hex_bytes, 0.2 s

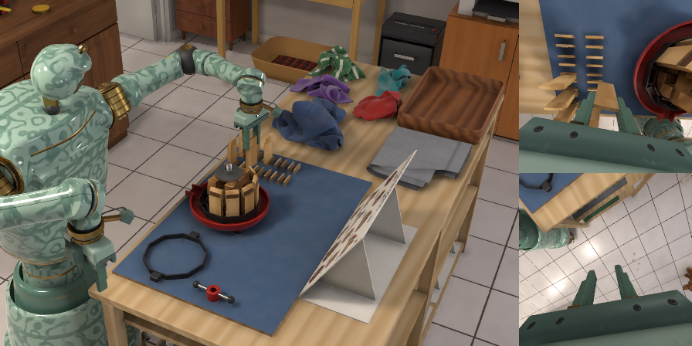R -327 1003 1052, 1 100 1, 71 0 -70, 34. L -13 1155 1821, 0 100 1, -62 1 -78, 36. Base. Camera 1297, 1 57 82, 100 -1 0

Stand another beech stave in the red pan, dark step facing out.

800800800800800800B0D81FA6F7107F87FCBD7C26800800800
